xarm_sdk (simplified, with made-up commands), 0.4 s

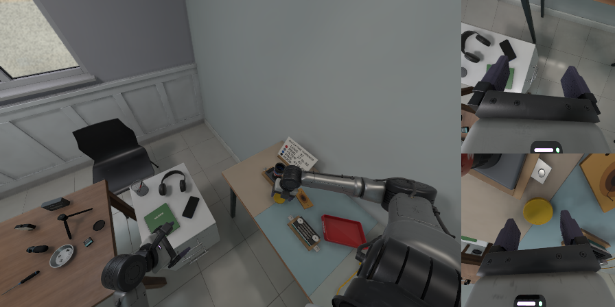R 296 -459 47, 0 0 -100, -85 -52 0, 73. L 427 17 163, 13 -68 -72, -98 0 -18, 94. Base. Camera 217 -51 769, 48 -42 -77, -66 -75 0
right.set_servo_cartesian([295.6, -459.0, 46.6, -180.0, -0.1, -58.4])
right.set_gripper_position(657)
left.set_servo_cartesian([426.5, 16.7, 162.7, -166.3, -42.0, -99.4])
left.set_gripper_position(850)
base.move(0.0, 0.0, 0.0)

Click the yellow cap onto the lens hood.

right.set_servo_cartesian([296.1, -459.5, 34.2, -180.0, -0.1, -58.4])
right.set_gripper_position(564)
left.set_servo_cartesian([426.2, 16.8, 162.9, -166.3, -42.0, -99.4])
base.move(0.1, 0.1, 0.0)
